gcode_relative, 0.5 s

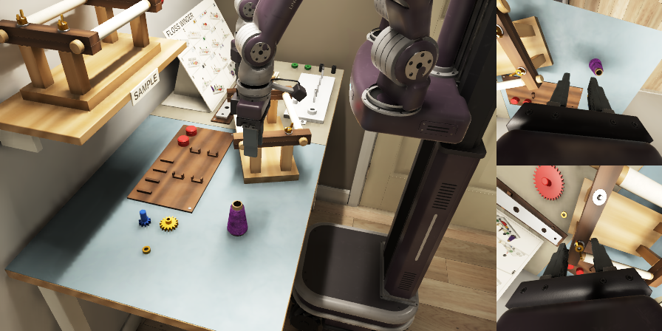R 451 -10 156, 1 1 -100, -79 62 0, 45. L 338 349 199, 0 0 -100, 0 100 0, 36. Base. Camera 177 1026 700, 19 -76 -63, -97 -26 1

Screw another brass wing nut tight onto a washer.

T1 G91 G1 X0.3 Y-0.1 Z-0.5 A0.0 B0.1 C0.3 S9.0
